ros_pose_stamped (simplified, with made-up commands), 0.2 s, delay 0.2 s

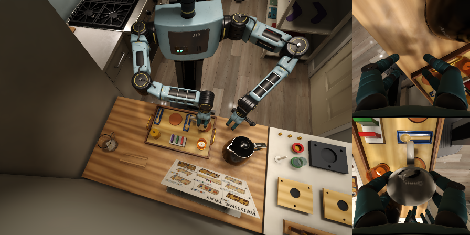R 431 72 160, 0 -1 -100, -97 23 0, 67, tips 19 -42 131, 19 42 131, -19 42 131, -19 -43 131. L 442 255 105, 5 -7 -100, 69 -72 9, 47, tips 19 32 130, 19 -31 131, -19 -31 131, -19 31 131. Base. Camera 791 -3 1035, -39 -8 -92, 0 100 -9
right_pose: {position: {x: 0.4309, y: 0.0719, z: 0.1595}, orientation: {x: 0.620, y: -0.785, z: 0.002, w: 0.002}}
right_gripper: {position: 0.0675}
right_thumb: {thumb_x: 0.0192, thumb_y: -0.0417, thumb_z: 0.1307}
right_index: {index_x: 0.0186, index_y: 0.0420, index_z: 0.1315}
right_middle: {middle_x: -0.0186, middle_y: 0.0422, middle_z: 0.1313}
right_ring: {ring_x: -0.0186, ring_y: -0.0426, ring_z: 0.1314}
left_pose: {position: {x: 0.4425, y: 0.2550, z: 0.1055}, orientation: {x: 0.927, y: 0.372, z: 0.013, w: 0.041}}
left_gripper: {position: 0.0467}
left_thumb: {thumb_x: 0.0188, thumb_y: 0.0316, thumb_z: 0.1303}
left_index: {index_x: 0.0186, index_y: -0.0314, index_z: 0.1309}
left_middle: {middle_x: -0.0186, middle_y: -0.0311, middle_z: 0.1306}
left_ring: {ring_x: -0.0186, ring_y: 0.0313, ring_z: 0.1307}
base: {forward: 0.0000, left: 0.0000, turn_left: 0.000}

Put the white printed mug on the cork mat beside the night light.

right_pose: {position: {x: 0.4163, y: 0.0919, z: 0.1358}, orientation: {x: 0.610, y: -0.792, z: 0.002, w: 0.002}}
right_gripper: {position: 0.0524}
right_thumb: {thumb_x: 0.0182, thumb_y: -0.0147, thumb_z: 0.1267}
right_index: {index_x: 0.0206, index_y: 0.0010, index_z: 0.1210}
right_middle: {middle_x: -0.0166, middle_y: 0.0002, middle_z: 0.1203}
right_ring: {ring_x: -0.0166, ring_y: -0.0006, ring_z: 0.1210}
left_pose: {position: {x: 0.4450, y: 0.2585, z: 0.1056}, orientation: {x: 0.927, y: 0.373, z: 0.016, w: 0.039}}
left_gripper: {position: 0.0470}
left_thumb: {thumb_x: 0.0188, thumb_y: 0.0309, thumb_z: 0.1304}
left_index: {index_x: 0.0186, index_y: -0.0317, index_z: 0.1309}
left_middle: {middle_x: -0.0186, middle_y: -0.0309, middle_z: 0.1306}
left_ring: {ring_x: -0.0186, ring_y: 0.0315, ring_z: 0.1307}
